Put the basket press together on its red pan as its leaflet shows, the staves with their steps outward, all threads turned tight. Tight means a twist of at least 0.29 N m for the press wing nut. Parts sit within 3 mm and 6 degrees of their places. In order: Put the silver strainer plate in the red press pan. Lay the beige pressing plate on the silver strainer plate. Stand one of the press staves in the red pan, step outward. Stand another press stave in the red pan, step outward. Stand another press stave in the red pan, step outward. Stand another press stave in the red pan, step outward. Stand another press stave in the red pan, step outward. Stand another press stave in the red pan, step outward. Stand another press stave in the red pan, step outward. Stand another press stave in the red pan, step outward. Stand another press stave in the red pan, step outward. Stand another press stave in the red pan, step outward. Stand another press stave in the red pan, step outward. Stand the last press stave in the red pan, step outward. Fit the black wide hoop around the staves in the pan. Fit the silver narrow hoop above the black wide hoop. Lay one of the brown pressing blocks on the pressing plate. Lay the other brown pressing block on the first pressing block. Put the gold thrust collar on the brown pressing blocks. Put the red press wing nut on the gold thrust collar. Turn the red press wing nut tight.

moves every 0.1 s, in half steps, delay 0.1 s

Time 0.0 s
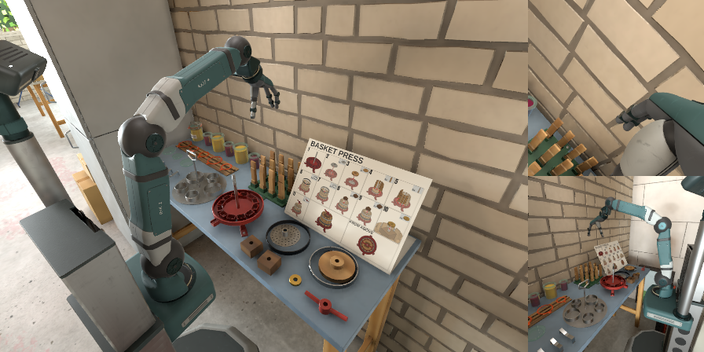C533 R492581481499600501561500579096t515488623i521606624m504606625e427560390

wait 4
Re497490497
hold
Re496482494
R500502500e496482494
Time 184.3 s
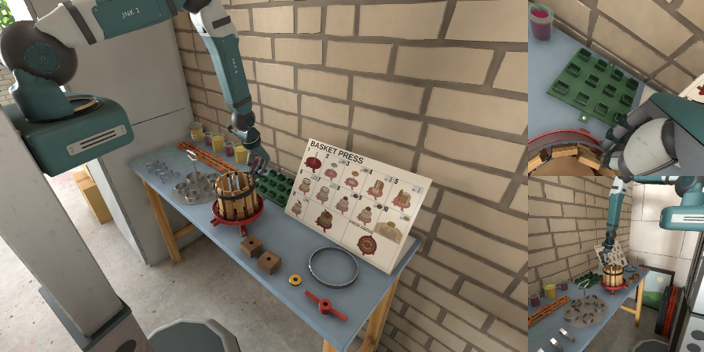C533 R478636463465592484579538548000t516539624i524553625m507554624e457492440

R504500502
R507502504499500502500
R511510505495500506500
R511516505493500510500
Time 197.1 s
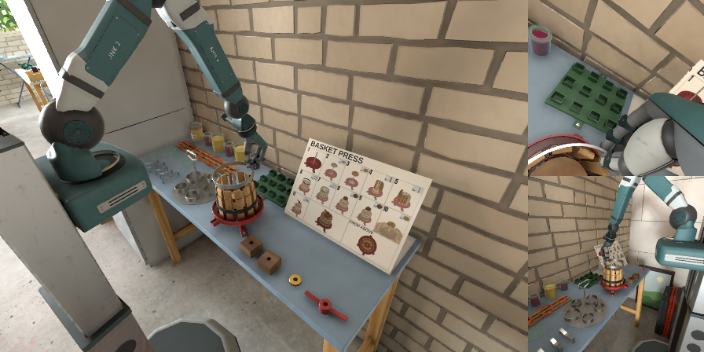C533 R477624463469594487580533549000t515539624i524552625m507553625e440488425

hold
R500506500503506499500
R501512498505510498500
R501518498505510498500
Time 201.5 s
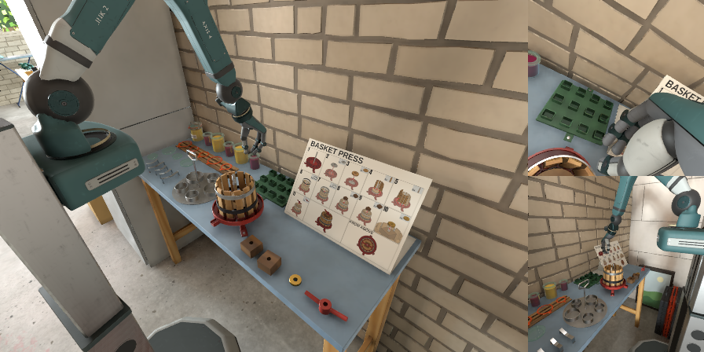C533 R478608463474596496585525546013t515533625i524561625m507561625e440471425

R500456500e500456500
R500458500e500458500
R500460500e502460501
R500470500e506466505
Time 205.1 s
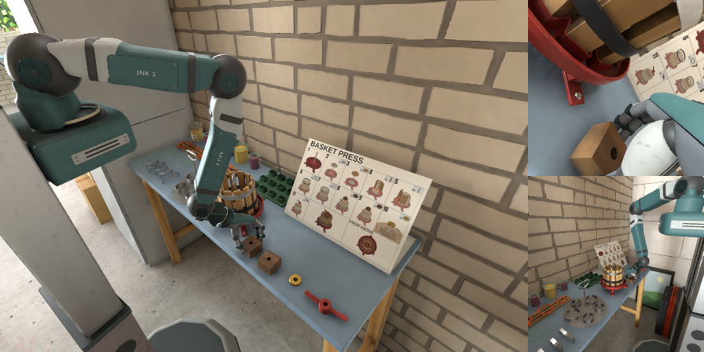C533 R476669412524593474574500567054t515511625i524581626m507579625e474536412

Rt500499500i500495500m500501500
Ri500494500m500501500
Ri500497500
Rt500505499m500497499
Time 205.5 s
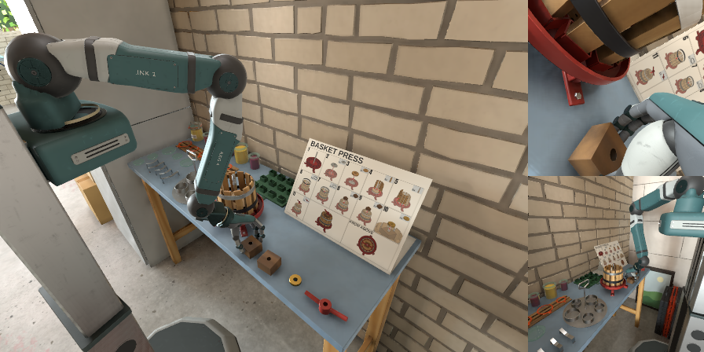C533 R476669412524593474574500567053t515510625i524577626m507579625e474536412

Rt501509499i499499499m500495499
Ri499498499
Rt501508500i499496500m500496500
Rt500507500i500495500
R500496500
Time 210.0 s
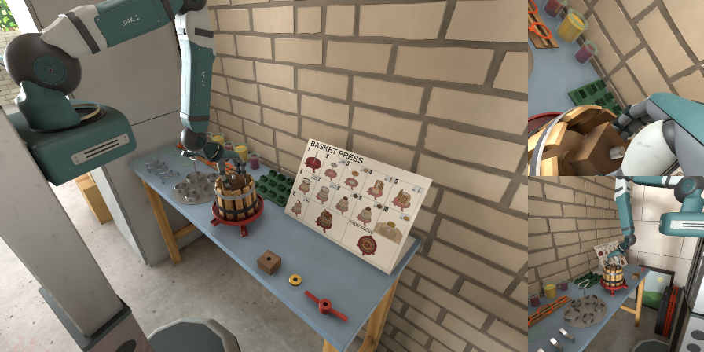C533 R462634454512599495562496578050t515511624i524577625m507576625e454496444

R500538496518520504500
R499542497513508497500t500506500i500498500m500497499
R498536499t500502500i500499500m500499500
R500526500t500499500i500501500m500501500
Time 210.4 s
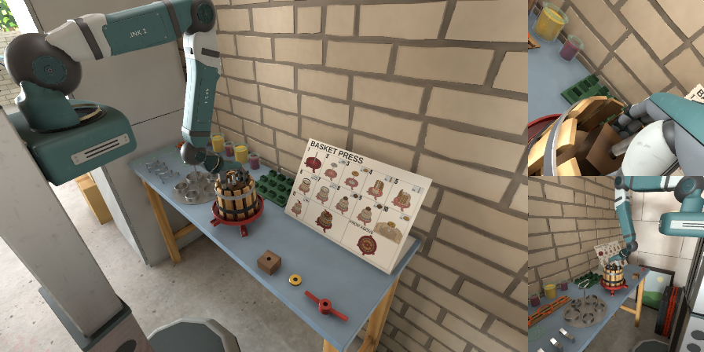C533 R462642454511599503569490572051t514511625i524577625m507577625e456507444

R500514500t500497500i500503500m500503500
Rt500496500i500505500m500504500
hold
Rt501500500i500502500m500502500
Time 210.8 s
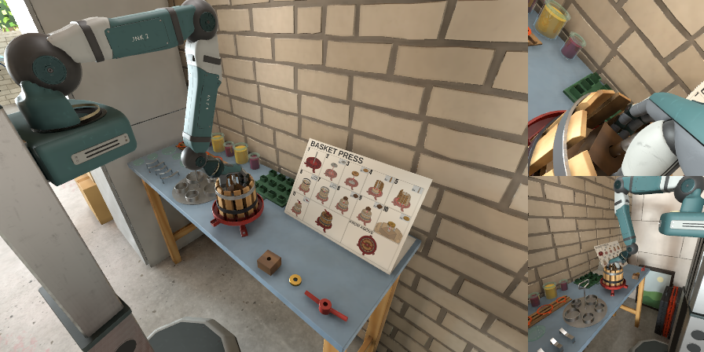C533 R462644454511599503569490572059t514507625i524582625m507581625e456509445

R500500500500500500500
R500496500t500497500i500507500m500508500
R500476500m500509500
R498452499t500497500m500508500
R496436498
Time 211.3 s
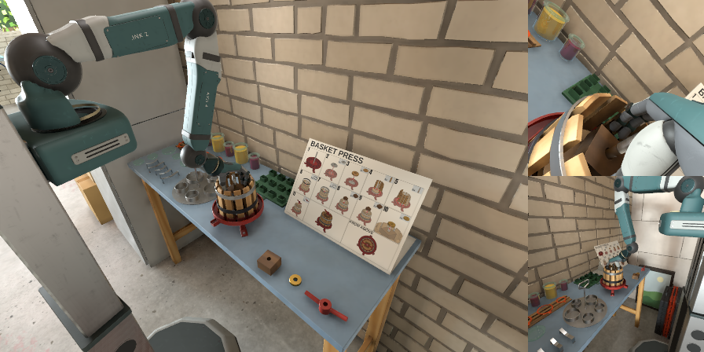C533 R462639454512599504569489572069t514505625i524588625m507589625e456504444

R495430497m500501500
R498428495502502501500m500499500
R504432484504508502500
R516462454510528507500
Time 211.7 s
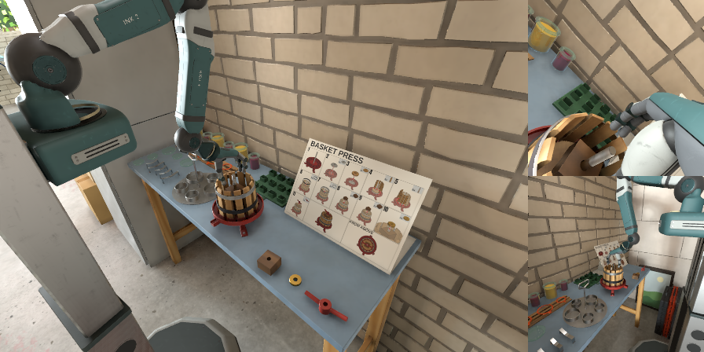C533 R462625453511599504571489570070t515504625i524589625m507590625e453490441

R531496424517546511500
R541528409521558512500
R544542406523560512500
R541548409524560510500
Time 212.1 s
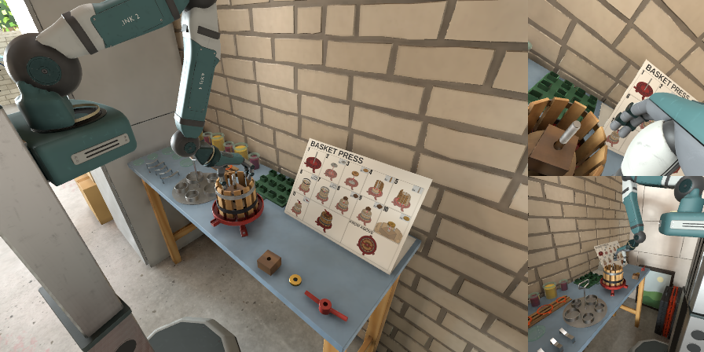C533 R469628437506599515592488538070t515504625i524589625m507589625e465496429

R541550409526562506500
R543554410527560504500
R543558410528560503500
R541558409528560503500
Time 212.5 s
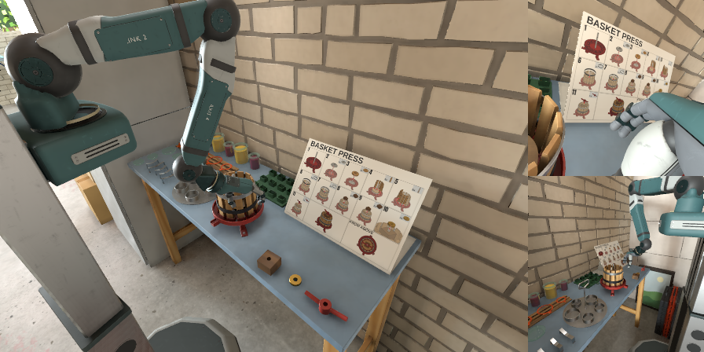C533 R477638420512595530599489494070t515504625i524589625m507589625e475511412

R541556409529560501500
R541554409530560499500
R540554410530558497500
R536560418527552495500
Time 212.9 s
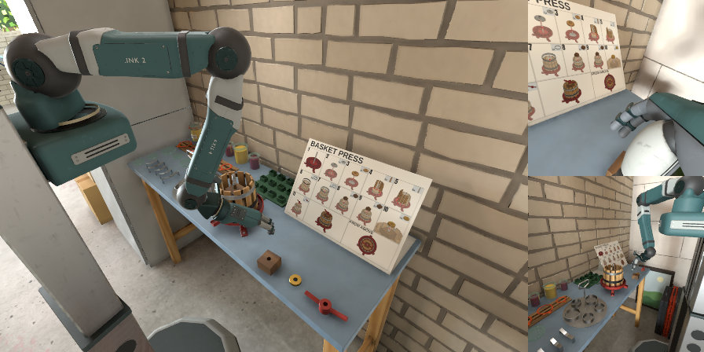C533 R485649403527586542588496453070t515504625i524589625m507589625e479525394

R530568430522542495500
R518566455513526497500
R506552479
R500530491500502500500
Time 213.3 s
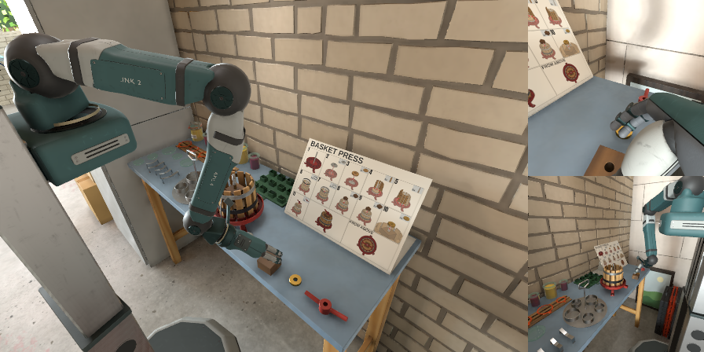C533 R490661394537581545577500436070t515504625i524589625m507589625e477538385

R500512496
R501502498
hold
R500502500
R502514501
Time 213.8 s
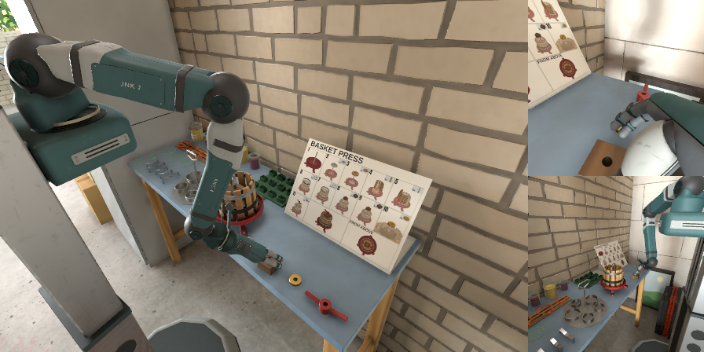C533 R490663393537581545577500436070t515504625i524589625m507589625e477539385

R503526499t500504500i500495500m500495500
R503532499
R500530500t500504500i500495500m500495500
R498520499t500504500i500495500m500495500
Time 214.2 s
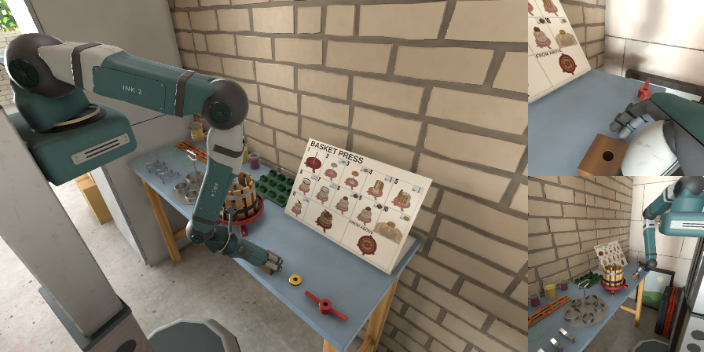C533 R491668393538581545577500436062t515508625i524584625m507585625e475545385

Rt500504500i500495500m500495500
Rt500504500i500495500m500495500
R500500500t500504500i500495500m500495500
Rt500504500i500495500m500495500
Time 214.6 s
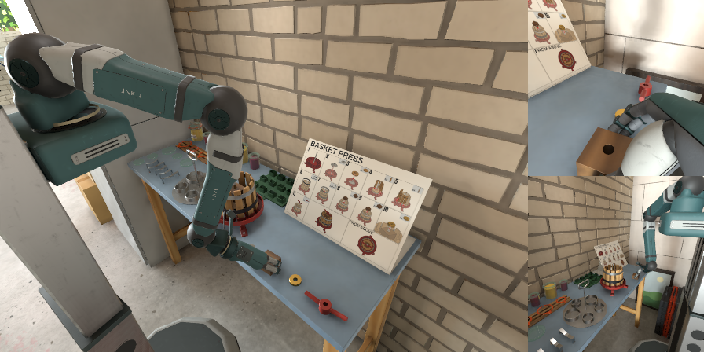C533 R490670393538581545577500436053t515512625i524579625m507579625e475546385

Rt500501500i500499500m500499500
Rt500505499i499499499m500499499
Rt501507499i499498499m500498499
Rt501508499i499496499m500496499
Ri500496500
Rt500507500
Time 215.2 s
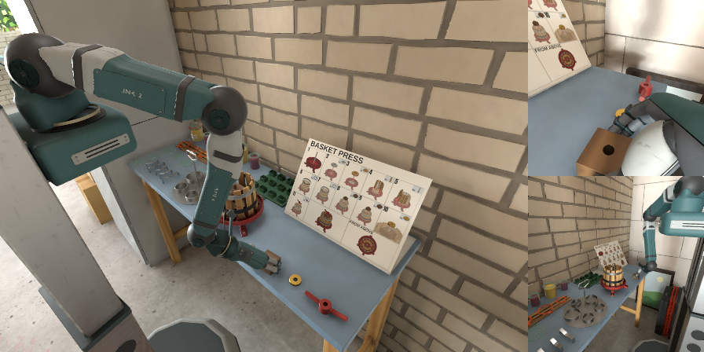C533 R490670393537581545577500436050t515512624i524578625m507578625e475546385

Ri500496500
hold
R500496500
R500478500
R499458502
R496436509500496500500
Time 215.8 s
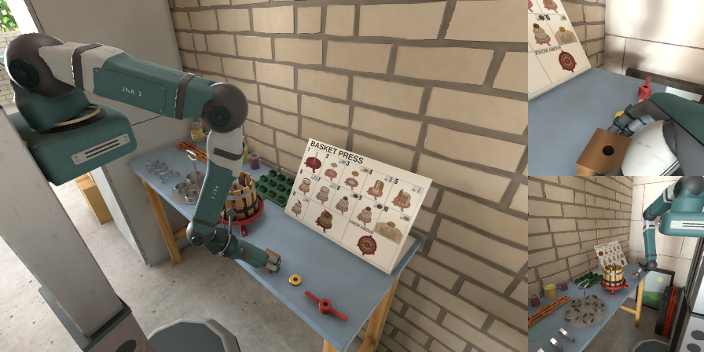C533 R490666393537581545577500436050t515512624i524577625m507578625e476542385

R491424522500492500500
R479416547500486500500
R468416573500478500500
R461416588502472501500
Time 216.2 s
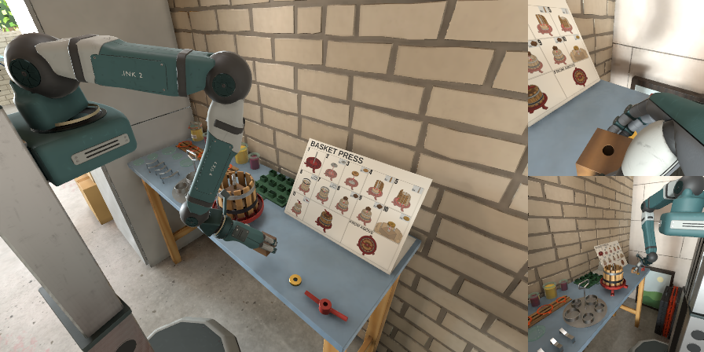C533 R486649402533581548583500444050t515512624i524577625m507578625e479527393

R460416594502470501500
R458414593503470499500
R458416593503470499500
R457420595502468501500
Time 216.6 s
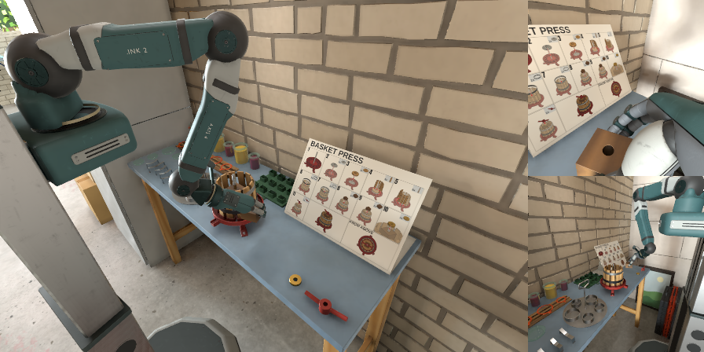C533 R477632420522581554592500462050t515512624i524577625m507578625e476512410

R456424601500466500500
R456430603500464500500
R453438604500464500500
R453454599501464498500
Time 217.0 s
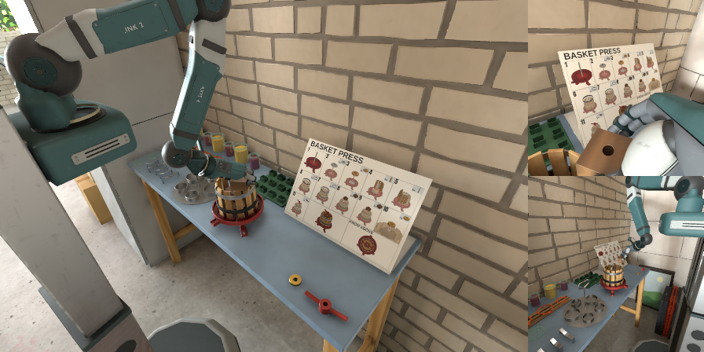C533 R468617440508582557599500485050t515512624i524577625m507578625e465495428

R457476590501468498500
R472506562500480500500
R487528531502490501500
R496526509
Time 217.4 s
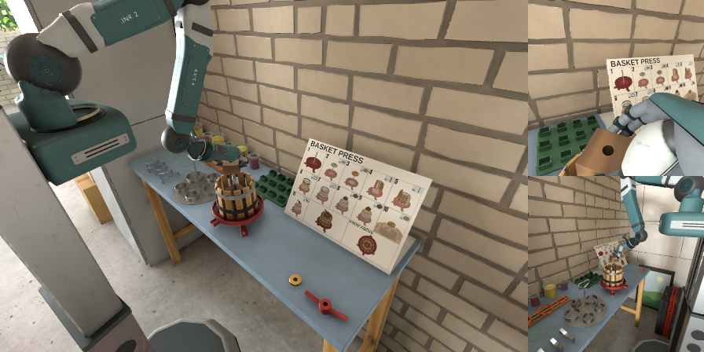C533 R462617452500582558600500501050t515512624i524577625m507578625e458493438

hold
R500500500500500500500
hold
R500500500
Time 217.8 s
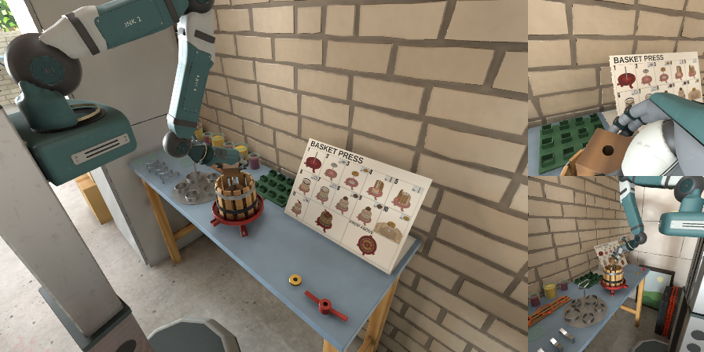C533 R462618453500581558600500501050t515512624i524577625m507578625e458495438

R500506500
R502512501
R500512500
R500510500
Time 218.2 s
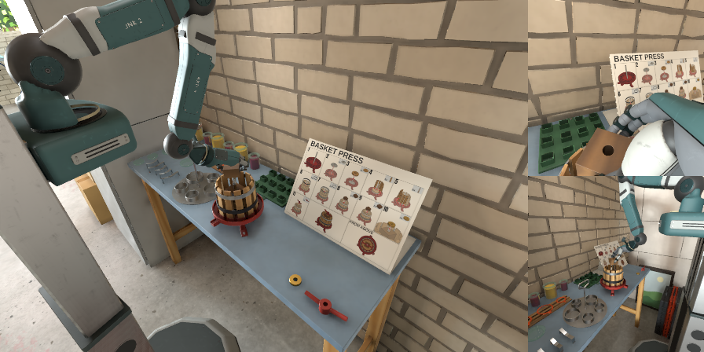C533 R462620453500581558600500501050t515512624i524577625m507578625e458497439

R500510500
R500512500
R500510500
hold
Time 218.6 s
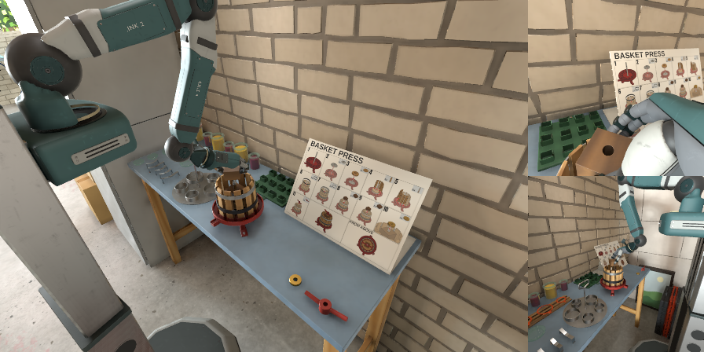C533 R462622453500581558600500501050t515512624i524577625m507578625e459499439

hold
hold
R502508501491494500500
R503518504480486499500
R502518505470474497500
